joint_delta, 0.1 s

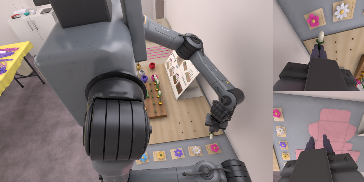R joints -18 -2 5 119 2 -91 -22, 363 -280 178, 18 -2 -98, 25 -97 6, 30. L joints 61 3 -102 64 -70 -27 35, 439 23 98, 7 13 -99, -89 45 0, 7. Torso joints 610. Base. Camera 98 -404 928, -4 69 -72, 99 -8 -13

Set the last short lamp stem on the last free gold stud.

R499500500493500508500500 L497497497491506501495494 T525 B500500500
